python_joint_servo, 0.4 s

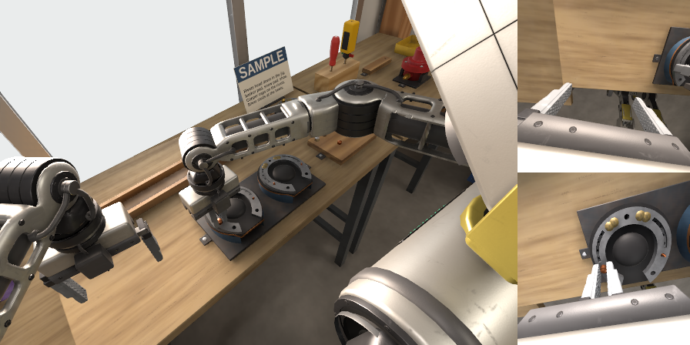R joints 87 -15 -93 59 -91 86 -112, 428 146 67, 0 0 -100, 12 -99 0, 12. L joints 97 78 -85 117 -83 101 -142, 360 343 167, 0 0 -100, -3 -100 0, 110. Torso joints 404. Base. Camera 62 246 582, 60 -35 -72, -56 -83 -6
right.servo_j([1.522, -0.264, -1.628, 1.035, -1.589, 1.507, -1.962])
right.gripper.move(0.012)
left.servo_j([1.701, 1.357, -1.477, 2.037, -1.443, 1.758, -2.479])
left.gripper.move(0.110)
torso.move(0.404)
base.move(0.000, 0.000, 0.000)

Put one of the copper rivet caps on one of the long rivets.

right.servo_j([1.524, -0.261, -1.628, 1.042, -1.589, 1.507, -1.959])
right.gripper.move(0.027)
left.servo_j([1.701, 1.357, -1.477, 2.038, -1.442, 1.759, -2.479])
